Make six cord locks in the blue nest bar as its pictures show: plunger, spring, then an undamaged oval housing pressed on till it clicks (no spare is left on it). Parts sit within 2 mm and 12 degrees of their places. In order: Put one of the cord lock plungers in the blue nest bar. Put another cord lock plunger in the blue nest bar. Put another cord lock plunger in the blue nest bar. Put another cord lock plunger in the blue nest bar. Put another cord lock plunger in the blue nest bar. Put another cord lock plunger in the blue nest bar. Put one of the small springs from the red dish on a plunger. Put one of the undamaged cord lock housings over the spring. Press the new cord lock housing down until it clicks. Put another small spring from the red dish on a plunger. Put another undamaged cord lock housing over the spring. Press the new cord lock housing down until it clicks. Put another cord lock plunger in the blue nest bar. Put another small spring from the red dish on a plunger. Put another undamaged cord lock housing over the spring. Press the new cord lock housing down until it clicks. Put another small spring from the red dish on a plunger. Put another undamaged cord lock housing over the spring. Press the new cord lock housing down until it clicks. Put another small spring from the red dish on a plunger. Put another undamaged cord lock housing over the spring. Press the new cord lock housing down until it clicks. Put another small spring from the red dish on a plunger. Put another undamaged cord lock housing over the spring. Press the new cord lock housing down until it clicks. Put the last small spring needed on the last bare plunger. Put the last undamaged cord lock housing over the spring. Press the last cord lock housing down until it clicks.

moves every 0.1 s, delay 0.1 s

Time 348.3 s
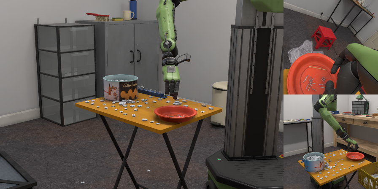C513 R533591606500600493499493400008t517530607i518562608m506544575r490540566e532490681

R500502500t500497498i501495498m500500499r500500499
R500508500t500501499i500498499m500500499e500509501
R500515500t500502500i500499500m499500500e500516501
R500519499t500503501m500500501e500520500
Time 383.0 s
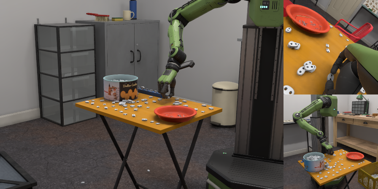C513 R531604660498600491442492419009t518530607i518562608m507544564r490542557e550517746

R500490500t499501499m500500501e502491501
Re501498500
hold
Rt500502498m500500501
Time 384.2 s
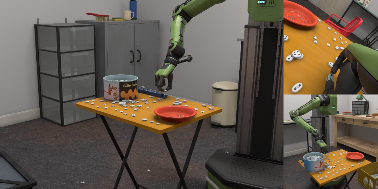C513 R527600676497600491433492427009t518530606i518562608m507544564r490542557e556512756

B500500480
hold
hold
hold
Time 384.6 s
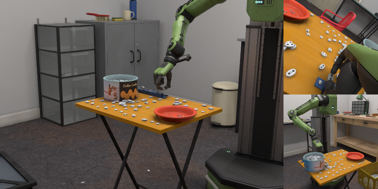C513 R526600683497600492429492430009t518530606i518562608m507544564r490542557e561512763

hold
hold
hold
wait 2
R498498497500497501500
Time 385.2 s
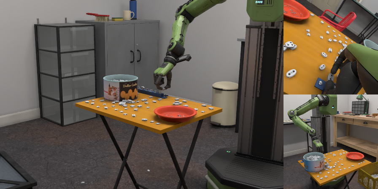C513 R527600682497600492429492430009t518530606i518562608m507544564r490542557e561512763

R497495495500495502500
R494493492499492504500
R493491489499489505500
R490491489499486507500
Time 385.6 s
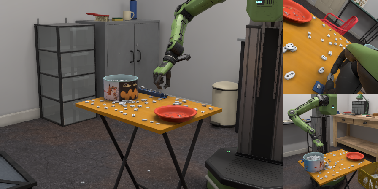C513 R525598680495599491434490425009t518530606i518562608m507544564r490542557e559511762

R488493490498484508500
R488495492498484508500
R489497494497485508500
R489499496497486508500
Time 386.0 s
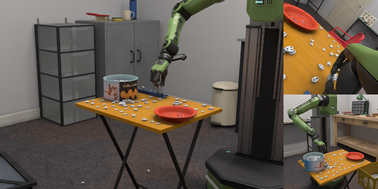C513 R520595676486598487454482413009t518530606i518562608m507544564r490542557e555509760

R489500498497488508500
R490500500497488508500
R491501501497489508500
R492501502497489508500t499501499m500500501
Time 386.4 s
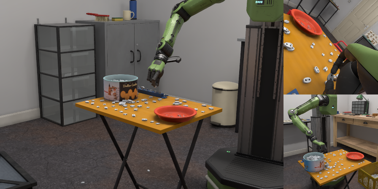C513 R515595675478595480474474407009t518530606i518562608m507544564r490542557e555510759

R492501503497489508500
R493502504497490509500
R493502505496490509500
R494501506496491508500
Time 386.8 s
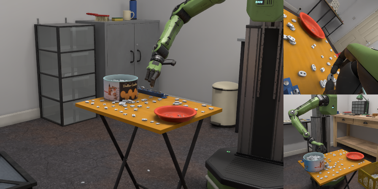C513 R511595676470591471493468406009t517530607i518562608m507544565r490542557e556512759

R494501507496491508500
R495500508496491509500
R495500508496491509500
R495500509496492509500
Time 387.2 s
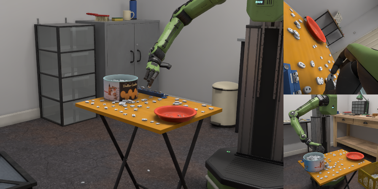C513 R509595679464585462510463408009t517530607i518562608m507544565r490542557e557514759

R495499509496492510500
R495498510496492510500
R495498510496493510500
R495497511496493510500
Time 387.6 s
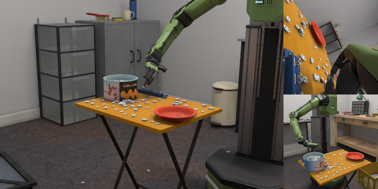C513 R506595682457577452527460412009t517530607i518562608m507544565r490542557e558516758

R495496512496493510500
R495495512495493511500
R495495512495494511500
R494494512495494511500
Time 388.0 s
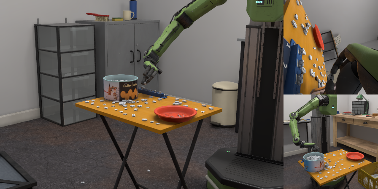C513 R504593687452566443542460419009t517530607i518562608m507544565r490542557e559518758

R494492513496494511500
R494492513496495512500
R494491514495495512500
R494490514495495512500
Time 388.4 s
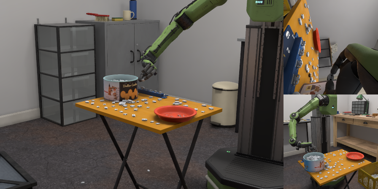C513 R501589692447554434555463425009t517530607i518562608m507544565r490542557e559519756

R494489515495495512500
R495488515495496513500
R495487515494496513500
R495487515494496513500
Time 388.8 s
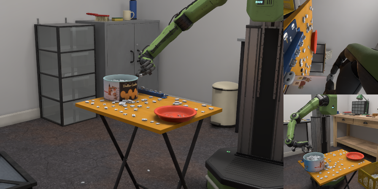C513 R499584698444539427567469432009t517530607i518562608m507544565r490542557e558520755

R495486515495497513500
R496485516495497514500t500501499i501496498m500500501r500500501
R497484516495497514500
R497485514495497512500
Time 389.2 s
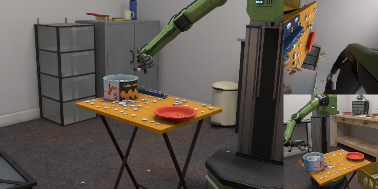C513 R497577705442521421576478438009t517530607i518562608m506544565r490542558e557521753

R498487512496498510500
R498490509497499508500
R499493506498499506500
hold
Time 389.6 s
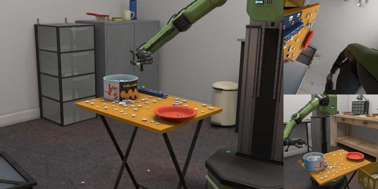C513 R496571710442508419580487442009t517530607i518562608m506544566r490542558e556521751

hold
hold
hold
R500502500
R500509500e500510499
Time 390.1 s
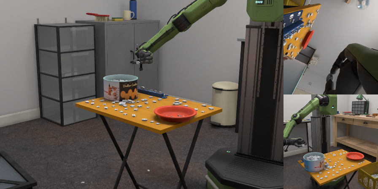C513 R496571711442506418581489442009t517530607i518562608m506544566r490542558e555521751

R500517500e500518499
R500524500e501523499
R500528500e502525500
R500528500e502526500
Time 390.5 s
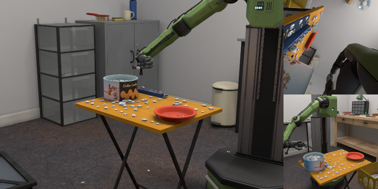C513 R496579711442506419581488442009t517530607i518562608m506544566r490542558e555528751

R499525500e501524499
R499524500499499500500e500524499
R499523500e500523499
R499523500e500523500
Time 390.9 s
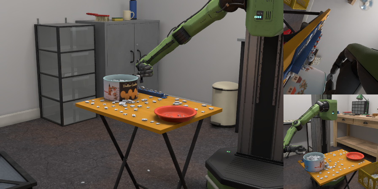C513 R496589711441506419580488441009t517530607i518562608m506544566r490542558e556538751

R499519500e498521500
R499511500e498514500
hold
hold
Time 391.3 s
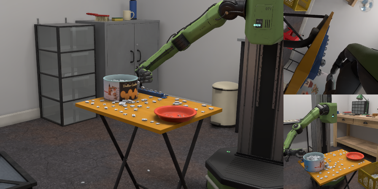C513 R496596711442505418581488442009t517530607i518562608m506544566r490542558e555547751

R501500500
hold
hold
R500498500
R501493500e500493500
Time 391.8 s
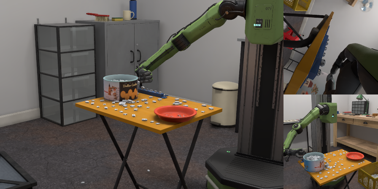C513 R496596711442505419581488442009t517530607i518562608m506544566r490542558e555547751

R500486500e500486500
R501485500e500484500
R501490500e500490500
hold
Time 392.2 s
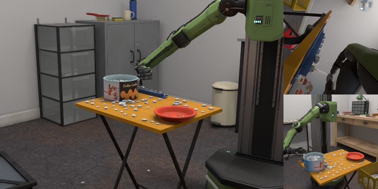C513 R496591711442505418581488442009t517530607i518562608m506544566r490542558e555542751

hold
hold
hold
R501510500501504500500
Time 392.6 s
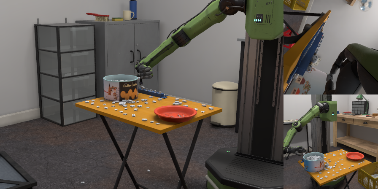C513 R496590711442506418581488442009t517530607i518562608m506544566r490542558e555542751

R502520500501507499500
R503516500t501502499i500497499
hold
R500501500501500500500
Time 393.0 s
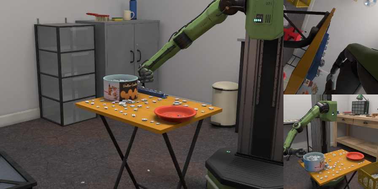C513 R496596711437507422577488437009t518530607i518562608m506544566r490542558e558545751

hold
R500500500500500500500t499501499r500499501
Rt499500499i500498499m500499501
R500503500501501499500m500499502r500499502
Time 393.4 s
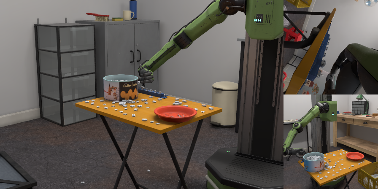C513 R496596711437507423577488437008t518530607i518562608m506544566r490542559e558544751

R500505500502502499500t500499499m500500503r500499502
R500504500t500501499
Rt500503499i500497498m500500501
Rt501505499i501496498m500500498r500501498
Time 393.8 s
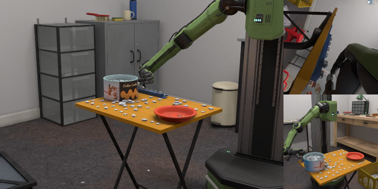C513 R496598711436509424575489435009t518529606i518561608m506544569r490541561e558545751

R500500500500500499500i501495498m500500497
Rt500504498m500500497r500501497
Rt500503498m500500497
Rt500502499i501496499
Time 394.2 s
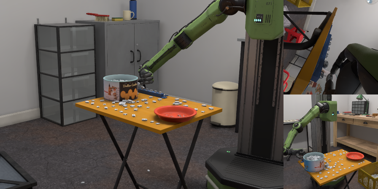C513 R496598711436510424575488435008t518530607i518562608m507544566r490542559e558545751

R500503500t500501499i501497499m500500501r500500501e500503500
R500508500i500497499m500500503r500500502e500508500
R500510500i500498499m500500504r500499503e500510500
Rt500500499m500500503r500499503
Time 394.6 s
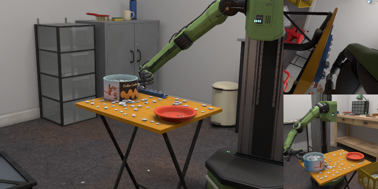C513 R496599711436510424575488435008t518530607i518562608m507544566r490542559e558546751

Rm500500503r500499503
Rm500500503
Rr500500502
Rt499502499r500500501
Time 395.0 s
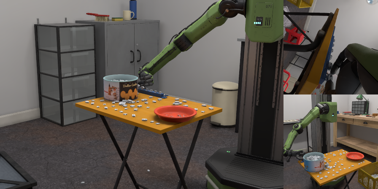C513 R496601711436510424575488435008t518530607i518562608m507544570r490541562e558548751

Rm500500499r499500500
Rt500501500i500499500r500500499
Rt501499500i500501500m500500499
Rt501497500i500502500m500500501
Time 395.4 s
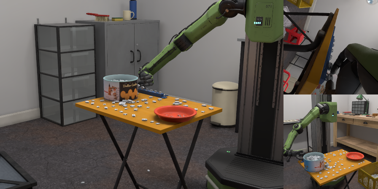C513 R496601711436510424575488435008t518530607i518562608m507544570r490541563e558548751

Rt500497500m500500501
Rt499499500i499503500m500500502r500500502
Rm500500502r500500503
R500499500m500500502
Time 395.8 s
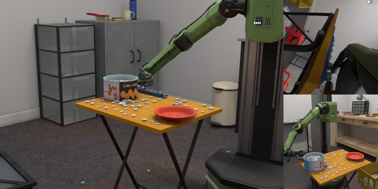C513 R496601711436510424575488435012t518527607i518564608m507544571r490541563e558548751

R500497500500499501500t500501500m500500502
R500493501500497502500r500500501
R500490501501496502500i500500499
hold
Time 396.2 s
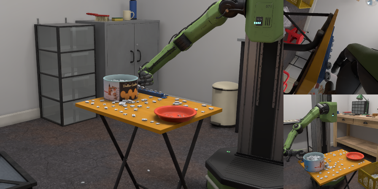C513 R496599711437509423577489437012t518528607i517566608m507544574r490541565e558547751

hold
hold
R491499501500503500500
R484499503501505500500
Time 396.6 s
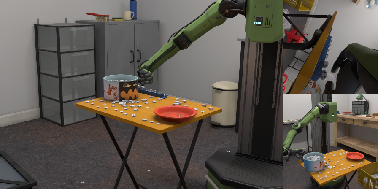C513 R496598711439509421578490438011t518529607i517566608m507544574r490541566e557545752

R487500503501505500500
R494501502
R499501502500501500500
hold
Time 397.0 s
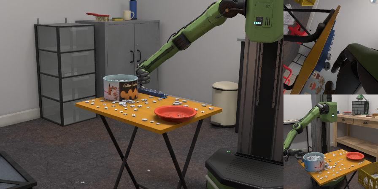C513 R491598713434510425574491434011t518529607i517566608m507544574r490541566e556546750

hold
hold
R500502499500501500500
R500503499
R500503500500501500500
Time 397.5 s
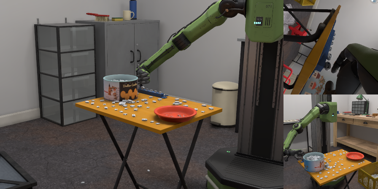C513 R491598713434510426574491433011t518529607i517566608m507544574r490541566e556546750

R500503500500501500500
R500504500500501500500
R500504500501501500500
Ri500499500
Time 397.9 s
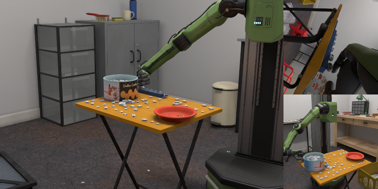C513 R491599713433510427573491432011t518529607i517566608m507544574r490541566e556547749

hold
hold
hold
Ri500498500
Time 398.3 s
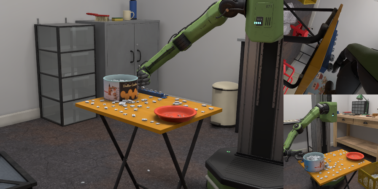C513 R491600713432510427572491431012t518529607i517566608m507544574r490541566e556547750

hold
R501503500
R501504500
R500505501e501505499
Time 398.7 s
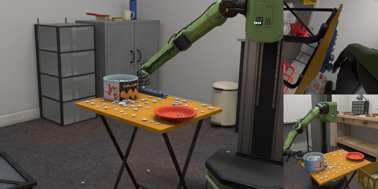C513 R491600713432510427572491431011t518529607i517566608m507544574r490541566e556547750

R500504501i501498499
hold
Ri501497498
hold
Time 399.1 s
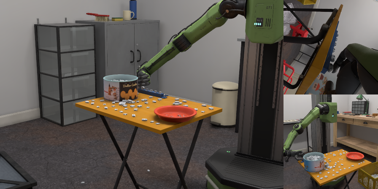C513 R491600713433510427573491432012t518529607i517566609m507544574r490541566e556548750

hold
Ri501497498
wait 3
Ri501496499
hold
hold
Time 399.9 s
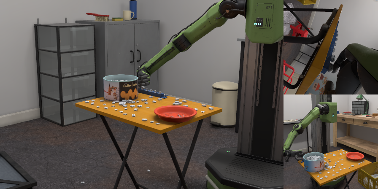C513 R491600713433510427573491432011t518529607i517566608m507544574r490541566e556548750

R500504501500501501500
R500504502
R500505502i501496498
R500505502501501500500
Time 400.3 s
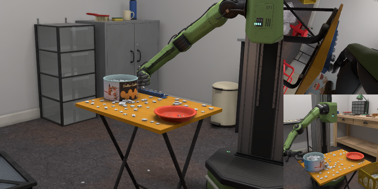C513 R491600713432510427572491431011t518529607i517566608m507544574r490541566e556549749

hold
hold
hold
hold
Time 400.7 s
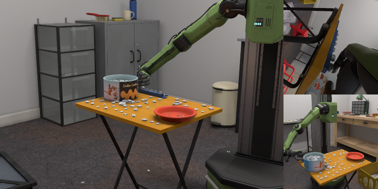C513 R491600713432510427572491431011t518529607i517566608m507544574r490541566e556548749

hold
R501503501
R501499502e502495500
R501491501i501496498e502488500
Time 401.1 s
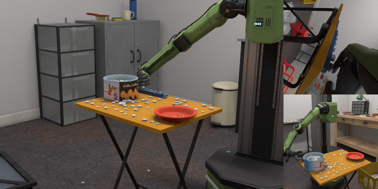C513 R491600713432510428572491431011t518529607i517565608m507544574r490541566e556548749

R501483501e501482500
R501475500i500500499e499477500
R501471500i499503502e498476500
R501472499e499476500
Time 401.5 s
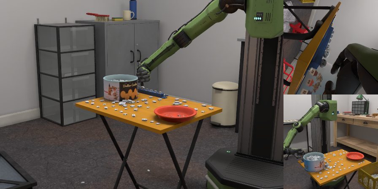C513 R491594713432510428572491431009t518529607i518562606m507544574r490541566e556541749

R501476499e500478500
R501476500i500501500e500478500
R501477500e500478500
R501476499e500478500
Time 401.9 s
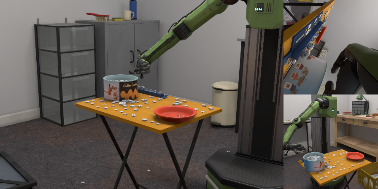C513 R491583713432510427572491431011t518529607i517565608m507544574r490541566e556531749

R501476499e500478500
R501476500e500478500
R501475500e500478500
R501476499e500478500
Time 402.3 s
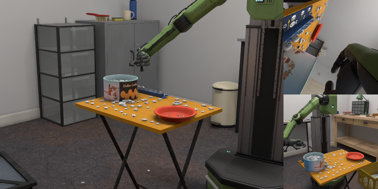C513 R491573713432510427572491431011t518529607i518565608m507544574r490541566e556521749

R501478499e501479500
R502483500e502481500
R501489500500501500500e502488500
hold
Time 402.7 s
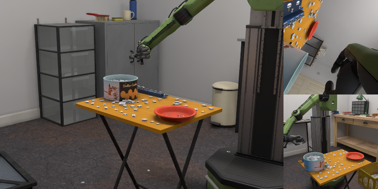C513 R491564713432510428572491431011t518529607i518565608m507544574r490541566e557512749

hold
hold
R500498500
R500496500e500496500
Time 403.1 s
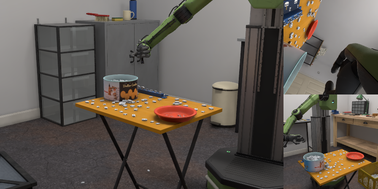C513 R491563713431510428571491431011t518529607i518565608m507544574r490541566e557511749

R500495500e500495500
hold
hold
hold
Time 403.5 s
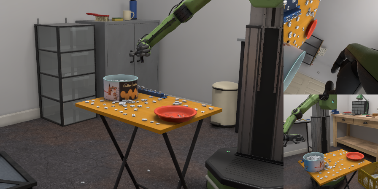C513 R491562713431510428571491431011t518529607i518565608m507544574r490541566e557509749

hold
B500500501
B500500508
B500500520
R500500499 B500500534
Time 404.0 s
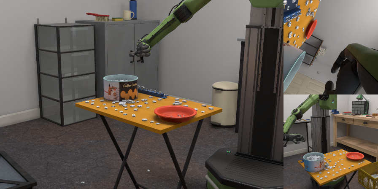C513 R491562712432510428572491431011t518529607i518565608m507544574r490541566e556509749

R500500498 B500500545
B500500555
R501499498 B500500564
B500500570
